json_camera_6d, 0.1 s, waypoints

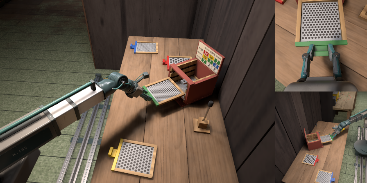R 50 21 1082, 61 31 73, 45 63 -63, 39. Base. Camera 868, -1 -71 -70
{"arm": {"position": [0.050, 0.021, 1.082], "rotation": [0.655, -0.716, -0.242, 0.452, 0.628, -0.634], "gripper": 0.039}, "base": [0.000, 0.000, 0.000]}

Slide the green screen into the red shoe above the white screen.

{"arm": {"position": [0.068, 0.014, 1.089], "rotation": [0.655, -0.712, -0.252, 0.443, 0.633, -0.635], "gripper": 0.030}, "base": [0.000, 0.001, 0.000]}
